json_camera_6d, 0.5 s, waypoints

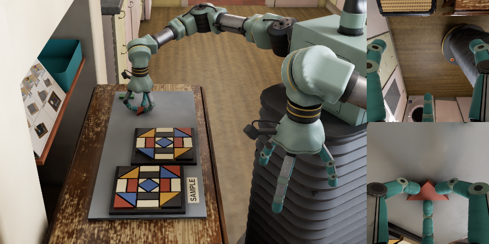R -159 -48 1675, -1 85 52, 96 -14 25, 28, tips 0 -23 132, 19 11 133, -19 11 132. L 212 116 866, -1 85 52, -51 -45 73, 142, tips 0 82 147, 71 -41 147, -71 -41 147. Base. Camera 1600, 1 -85 -52
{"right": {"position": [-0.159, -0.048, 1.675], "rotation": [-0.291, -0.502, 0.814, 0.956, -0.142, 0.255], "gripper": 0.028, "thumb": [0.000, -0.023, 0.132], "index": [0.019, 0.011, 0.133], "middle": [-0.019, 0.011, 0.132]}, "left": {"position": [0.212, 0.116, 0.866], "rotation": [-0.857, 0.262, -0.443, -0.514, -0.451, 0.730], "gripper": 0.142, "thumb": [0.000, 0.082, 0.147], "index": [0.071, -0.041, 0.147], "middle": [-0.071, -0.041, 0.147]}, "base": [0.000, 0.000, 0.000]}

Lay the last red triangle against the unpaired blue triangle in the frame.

{"right": {"position": [-0.158, -0.058, 1.652], "rotation": [-0.359, -0.490, 0.794, 0.933, -0.179, 0.312], "gripper": 0.013, "thumb": [0.000, -0.019, 0.130], "index": [0.014, 0.008, 0.130], "middle": [-0.015, 0.008, 0.130]}, "left": {"position": [0.212, 0.116, 0.866], "rotation": [-0.857, 0.261, -0.444, -0.514, -0.451, 0.729], "gripper": 0.142, "thumb": [0.000, 0.082, 0.147], "index": [0.071, -0.041, 0.147], "middle": [-0.071, -0.041, 0.147]}, "base": [0.000, 0.000, 0.000]}
